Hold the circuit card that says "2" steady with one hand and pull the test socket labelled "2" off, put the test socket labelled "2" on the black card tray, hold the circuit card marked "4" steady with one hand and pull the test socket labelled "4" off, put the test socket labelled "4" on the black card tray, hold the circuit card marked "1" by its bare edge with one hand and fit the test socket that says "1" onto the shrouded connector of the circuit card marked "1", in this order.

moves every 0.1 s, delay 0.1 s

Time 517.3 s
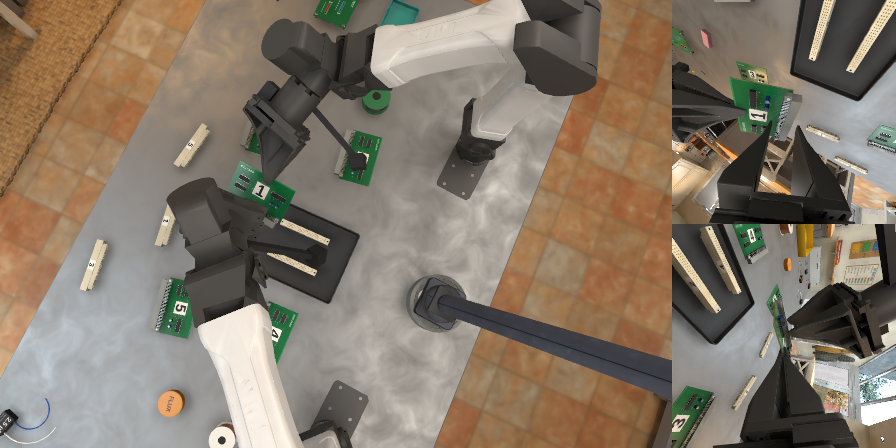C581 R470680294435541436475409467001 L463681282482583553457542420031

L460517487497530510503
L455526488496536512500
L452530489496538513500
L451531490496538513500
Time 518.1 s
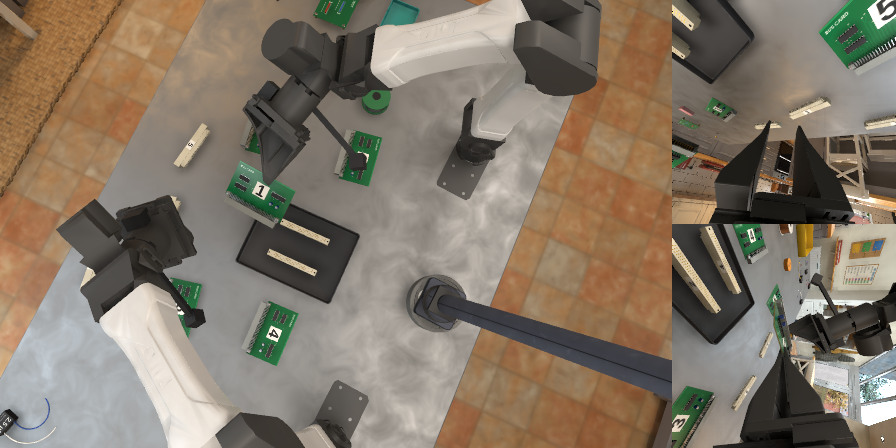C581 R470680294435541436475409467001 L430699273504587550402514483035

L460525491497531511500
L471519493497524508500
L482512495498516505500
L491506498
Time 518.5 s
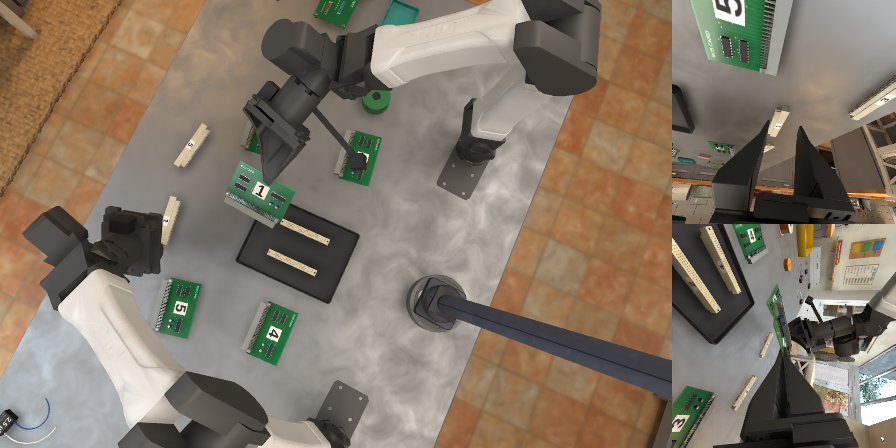C581 R470680294435541436475409467001 L417707270509589544401502517037

hold
L499501500500501500500
hold
hold
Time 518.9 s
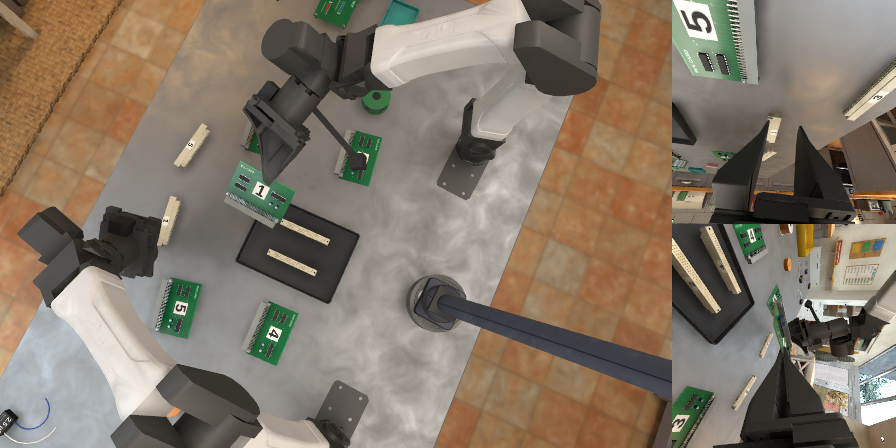C581 R470680294435541436475409467001 L415709269510590542403500523037

L503508501500500498490
L506516501499500495486
L507519502499500494500
L507517504499500495500
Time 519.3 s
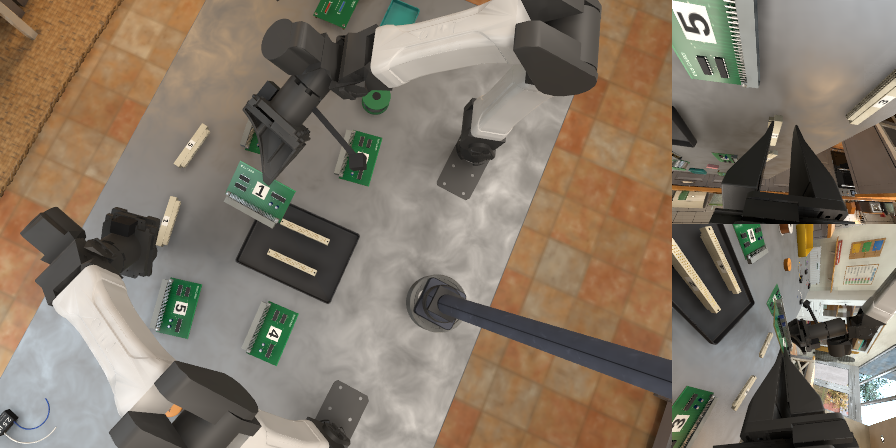C581 R470680294435541436475409467001 L416712269514590542403504524023

L505511506
L503506507
L501502505
hold
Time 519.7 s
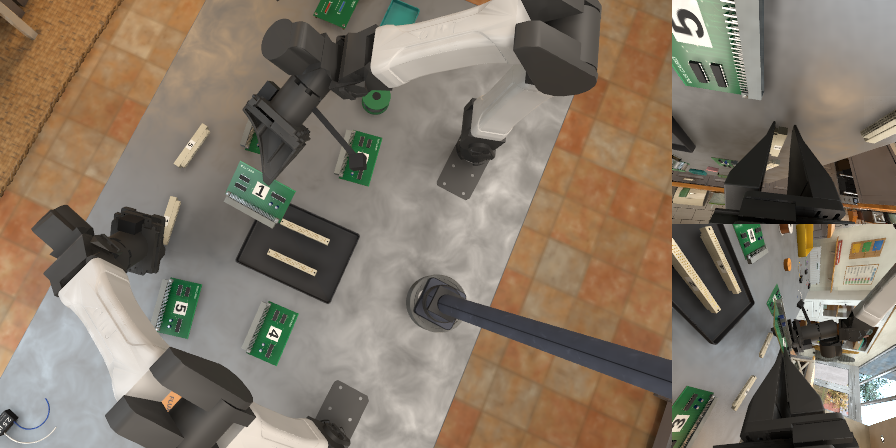C581 R470680294435541436475409467001 L418716271517590541403507524023

hold
L500500502
L499499503500499500500
hold
L500499501
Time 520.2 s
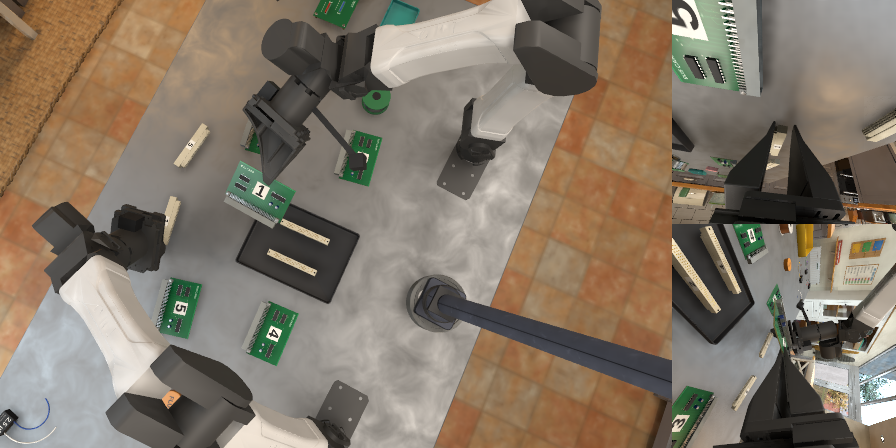C581 R470680294435541436475409467001 L418716272516590541403507524023

hold
hold
L500501500500500500477
hold
hold
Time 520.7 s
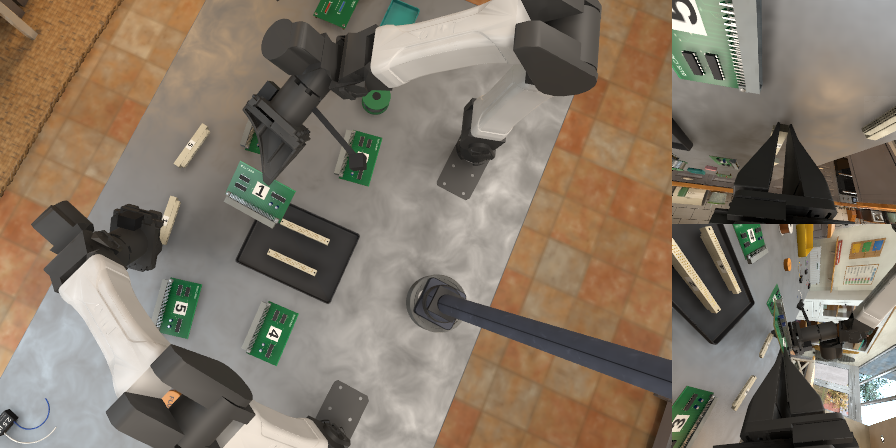C581 R470680294435541436475409467001 L417715272516590542403507523012

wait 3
L500487501
L503475501500497499500
L516468500502487496500
L533470497504476493500
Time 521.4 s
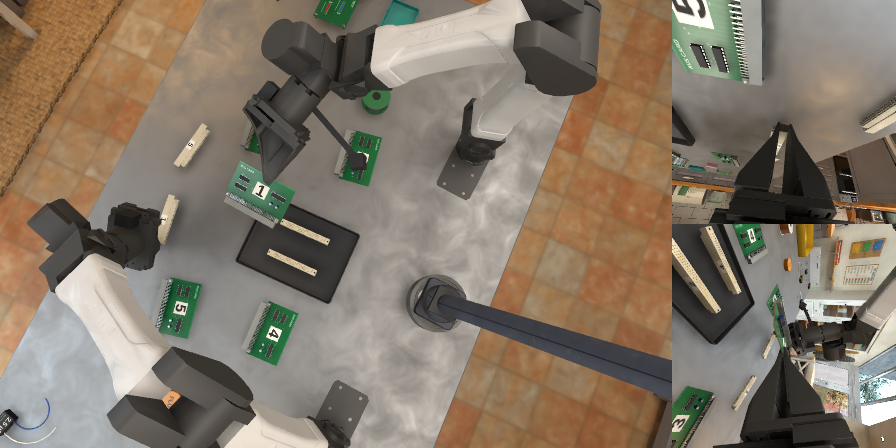C581 R470680294435541436475409467001 L418711273516590542403507522012

L547475496505466491500
L554479495505461490500
L556480495505460490500
L557479495506459490500
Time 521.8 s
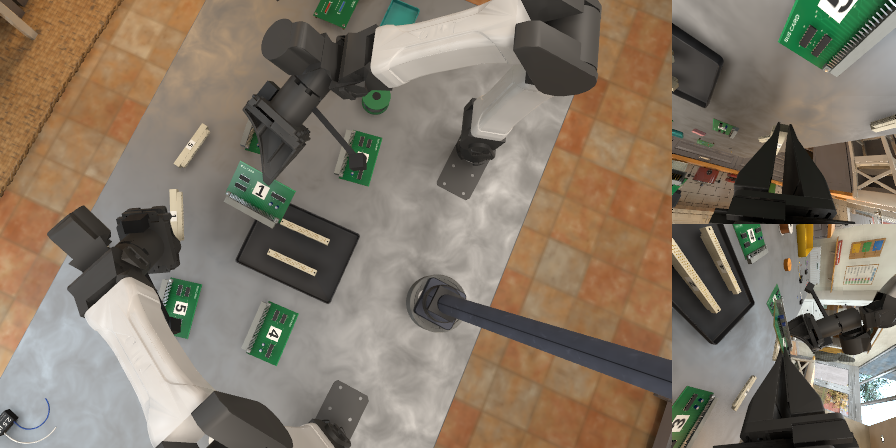C581 R470680294435542436475409467001 L433702272507586551403517485012

L556480495506459490500
L556480494506460490500
L555482493505461490500
R500500500500499500500 L552484493505462490500
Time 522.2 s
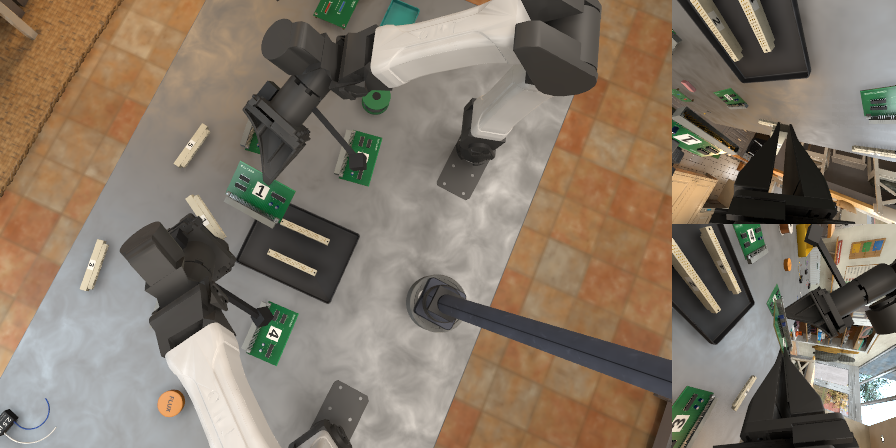C581 R470680294435542436475409467001 L454694270489581557426531441012

R500499499502496502500 L541487494504468492500
R500498497503493504500 L529490495503477494500
R500498498502494503500 L516494497501487497500
hold
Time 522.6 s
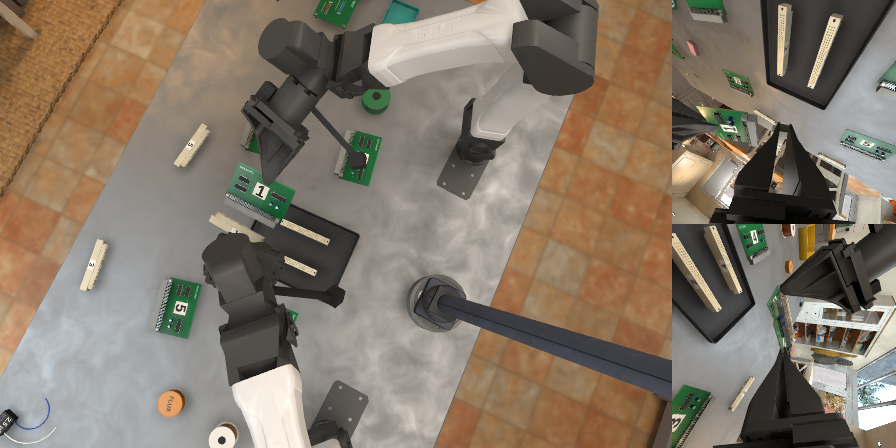C581 R470680294438542434479409463001 L471688268474580554461542418012

hold
L500499500
hold
R500499499 L500500504
L501501508501500500500
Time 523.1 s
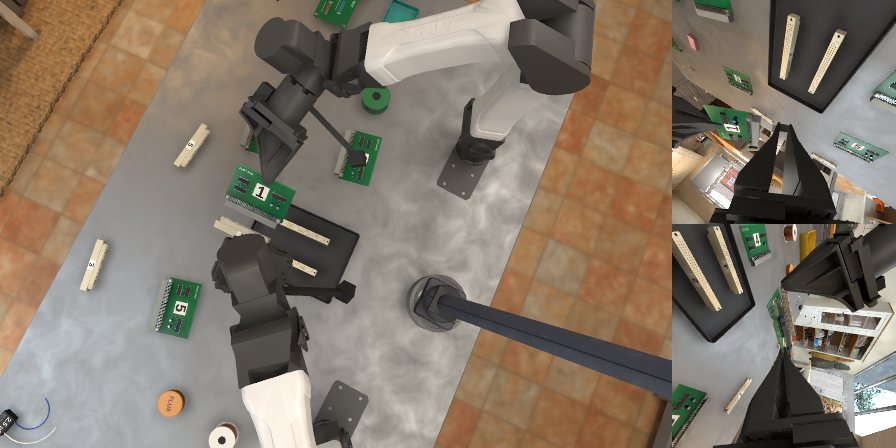C581 R470680294438542433479410463001 L472688268473580553463542417012

L501501510
L501501509
L501500507501499499500
L501500505
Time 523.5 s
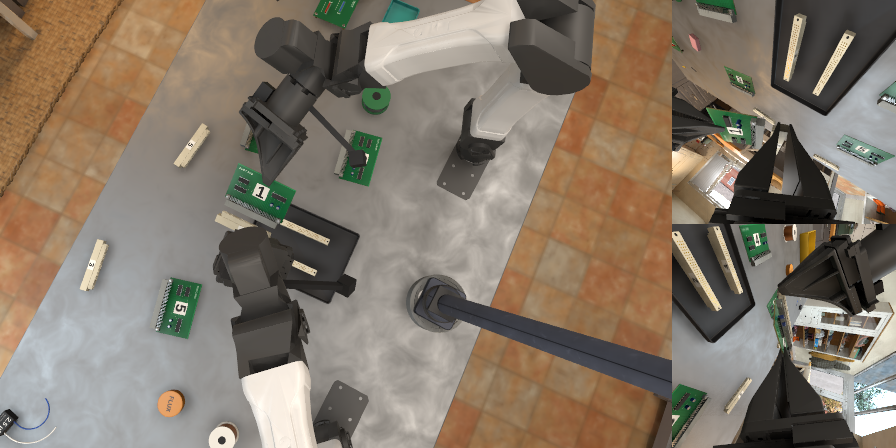C581 R470680294438542433479410463001 L472689271473580553463542417012

hold
hold
hold
L500499503500501500500
L501498505
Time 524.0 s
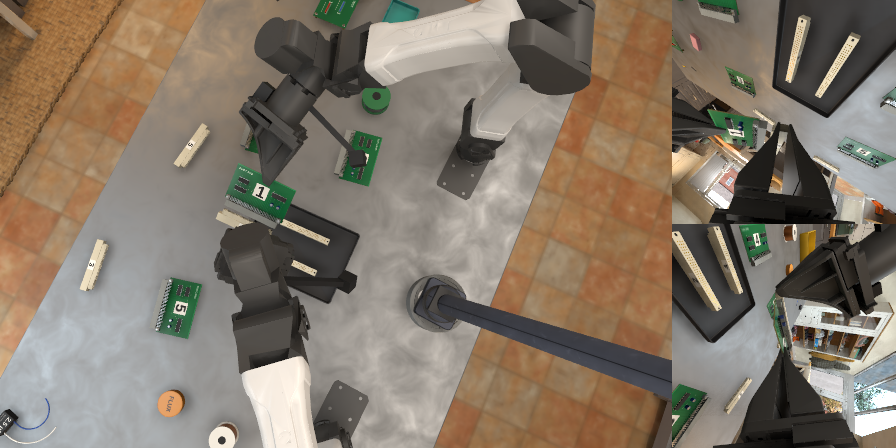C581 R470680294438542433479410463001 L473689272474581553464543417012

L502498505
L502499504500501500500
L502499504
L502499505500501500500
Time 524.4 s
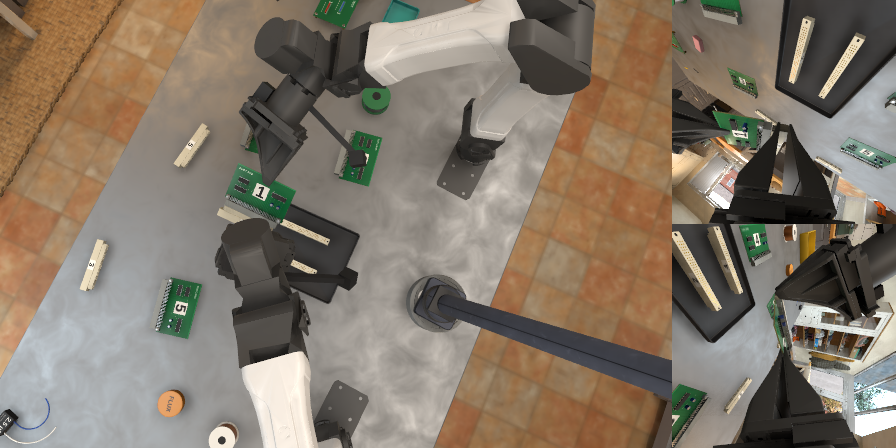C581 R470680294438542433479410463001 L473689273475581553463543417012

L502499504501501500500
hold
hold
hold
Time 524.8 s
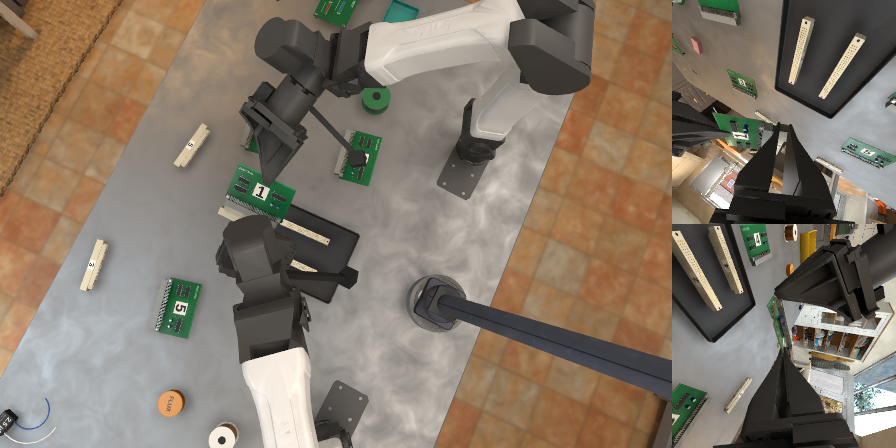C581 R470680294438542433479410462001 L473689273474581553463542417012

L503497503
L505495502
L506494501
L505494502
L504495503
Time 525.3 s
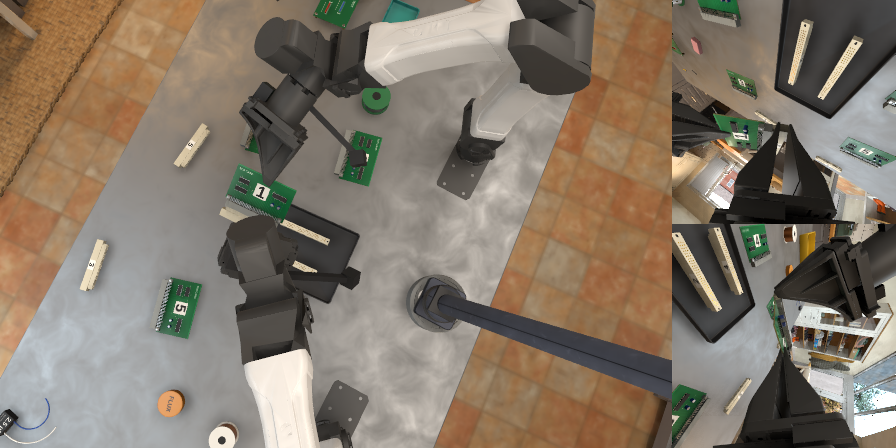C581 R470680293439541432480409463001 L474688273474581552463541417012

L504496503502501499500
hold
L503496504
L503496505
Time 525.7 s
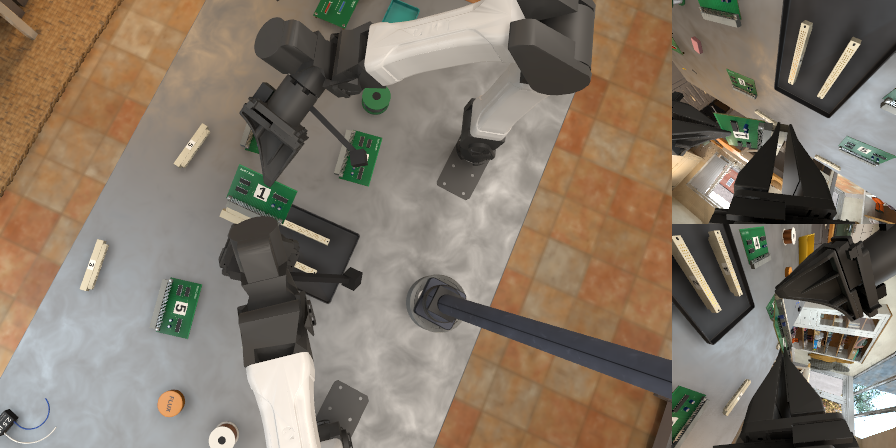C581 R471680293439541432480409463001 L474688272473581552463541417012

R499502499 L501491512505504497500
R500504498501500499500 L499487520508506495500
R501505497 L501484522510506496500
R503504496 L504481524512504498500
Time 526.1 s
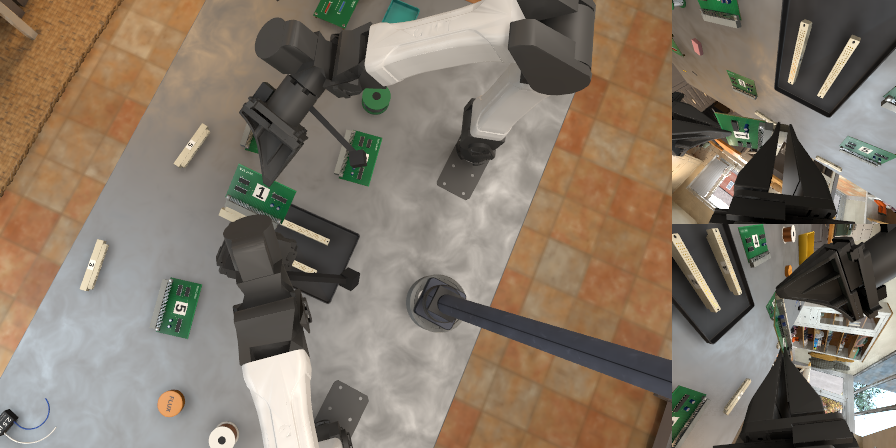C581 R470680293439541433479409463001 L474688273476582552462541417012

R504504496 L507481526516502501500
R504505496 L508481529519500504500
R503505496501498499500 L508478532520501503500
R503504497 L507474534519503501500
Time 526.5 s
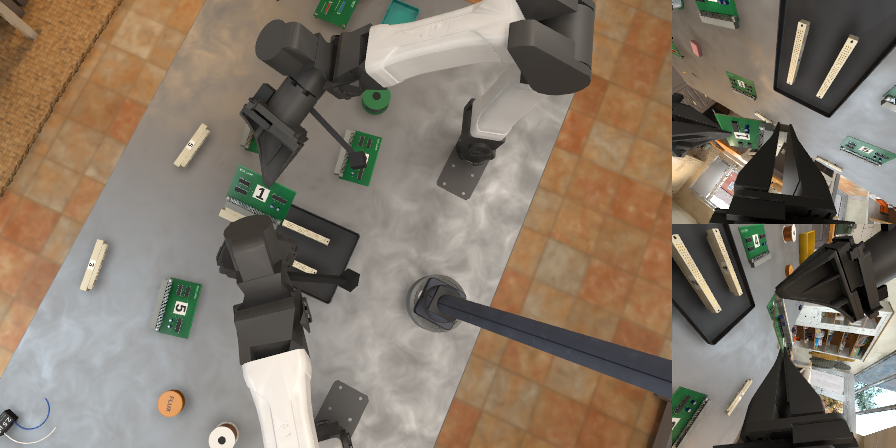C581 R470681293439541433480409463001 L475688273473581553462541417012

L506472534518505498500
L505472533517506496500
R502503500 L503479526514505496500
R501501502500500499500 L501487519510503497500
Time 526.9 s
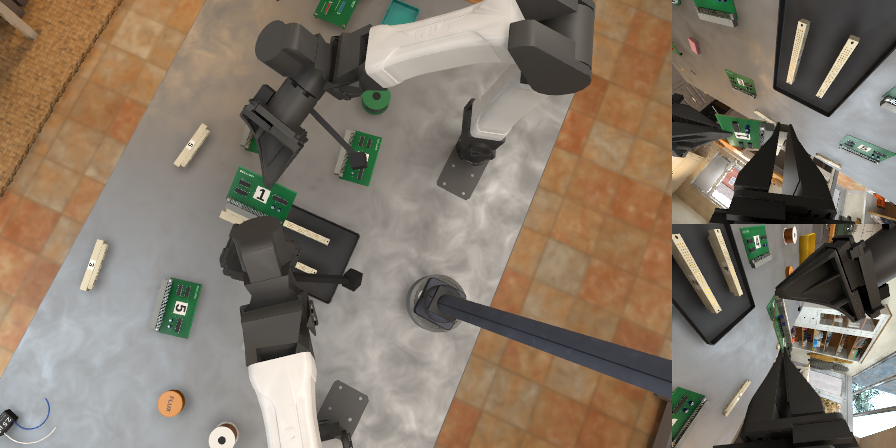C581 R470680293439541432480409463001 L475688273473581552462541417012

R500499504500501500500 L499495512506501499500
R500499504 L498501505503500500500
R500499502501500501500 L499501503502500499500
L500501503501500499500
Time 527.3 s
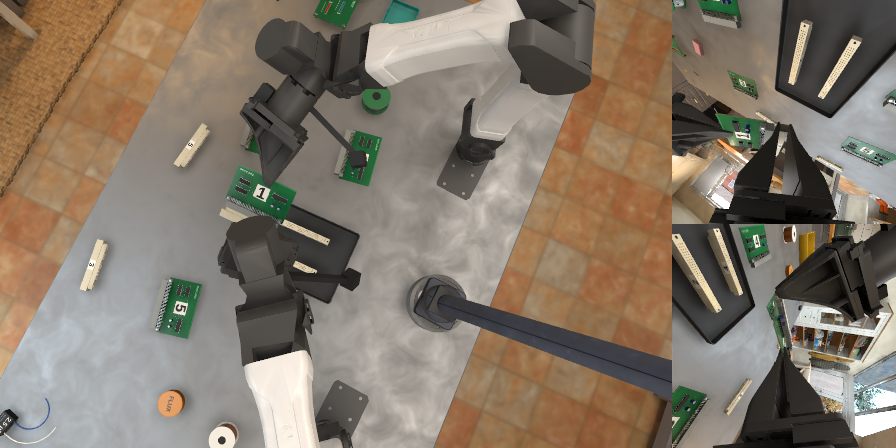C581 R470680294438542433479410463001 L474689273474581553462542417012

hold
hold
L501499502501500499510
L501499502501500499506
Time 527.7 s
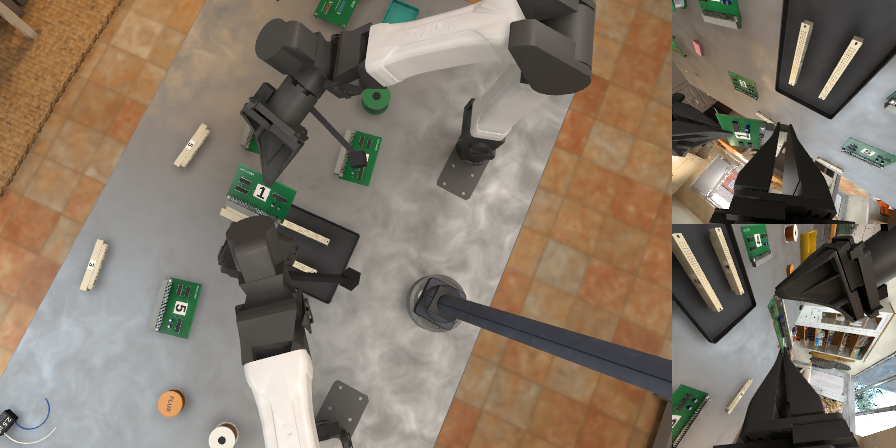C581 R470680294438542433479410463001 L474689273474581553462542417012

L500497503
L500490498502500500500
L498483495501500501520
L487482504501501500500
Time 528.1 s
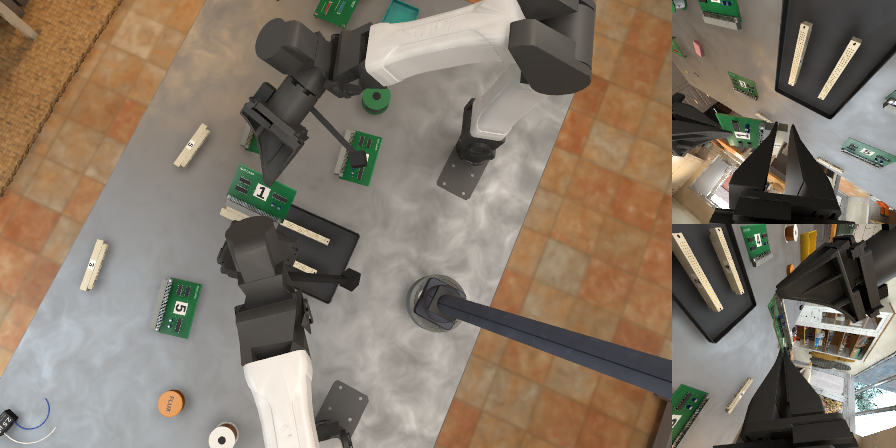C581 R470680294438542433479410462001 L474688273475581553462542417018

L476486516501502498519
L472490521
R500498500 L476494517500501498500
L484497510
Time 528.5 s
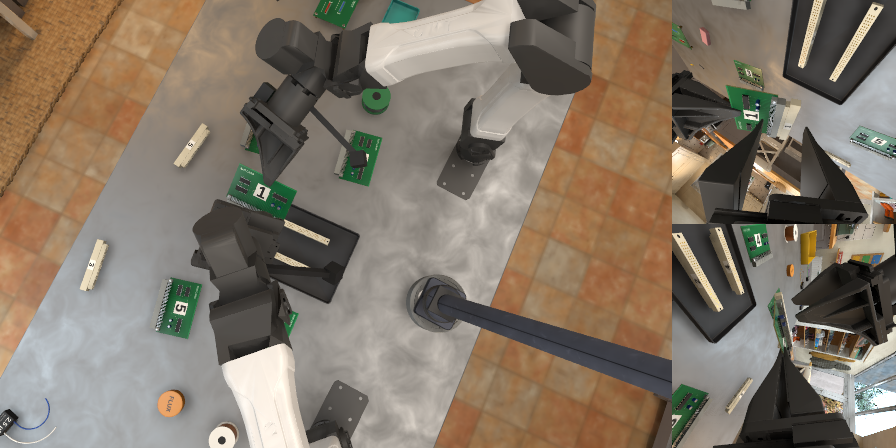C581 R470680294438542433479410462001 L467682276476581554461543419052

L493499504500501499500
hold
hold
L503505503
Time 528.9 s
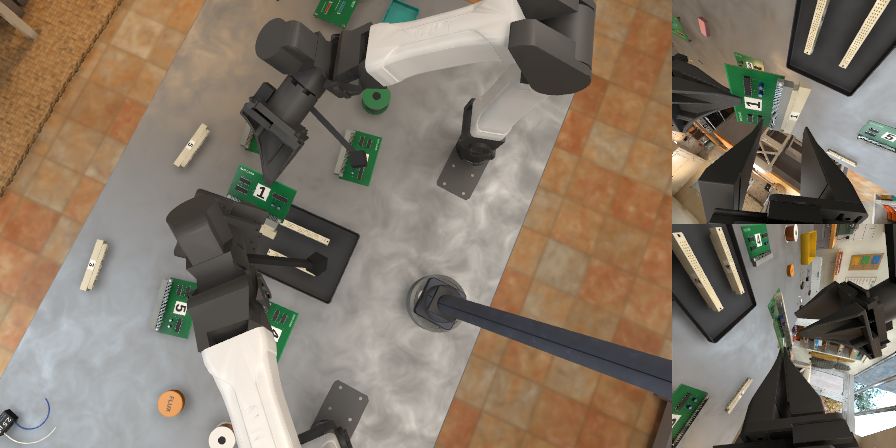C581 R470680294438542433479410462001 L463681279478581554461544419052

L505509505
L504512505
L503512505501500500500
L502509503
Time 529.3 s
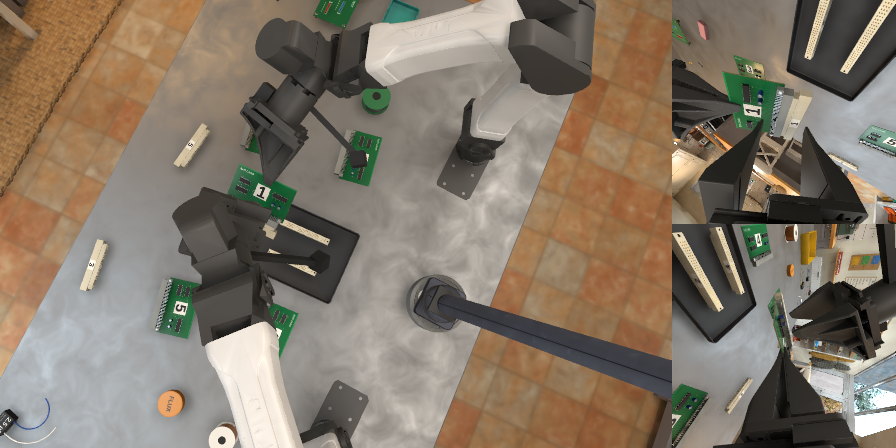C581 R470680294438542433479410462001 L464684280478581554461544419052

L501504502501500500468
L500501501501500499500
L499500501502500499500
L500500500502500499500
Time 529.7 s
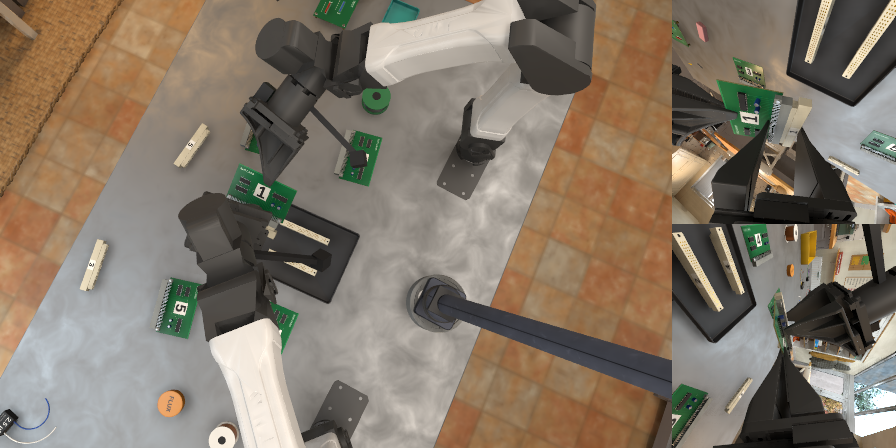C581 R470680294438542433479410462001 L464686281479580556461546420029

L500501500503500499500
L500500500503500498500
L500500500503500498496
L500499500500500500500
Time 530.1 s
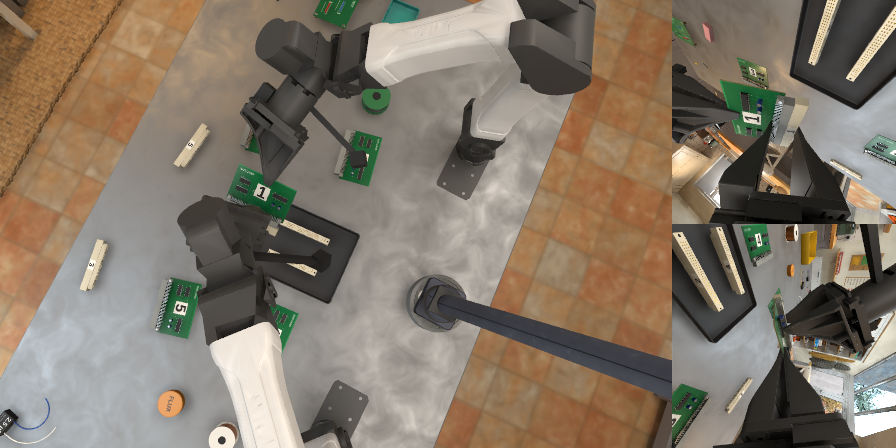C581 R470681294438542434479410462001 L464686281480579558462549421029

L500499500497500502500
hold
L500499501498500501506
hold
